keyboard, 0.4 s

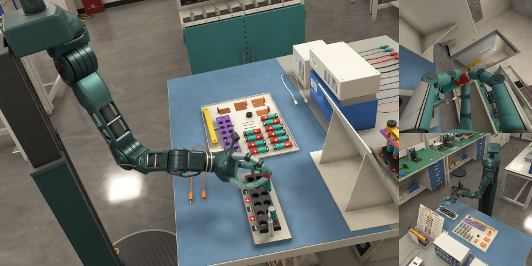R 56 698 767, 87 0 -50, -43 -50 -75, 18, tips 0 -19 152, 13 8 151, -16 9 151. Base. Camera 880, -10 57 82, 98 18 0

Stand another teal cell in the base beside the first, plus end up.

> f14 x15 middle -1 0 0
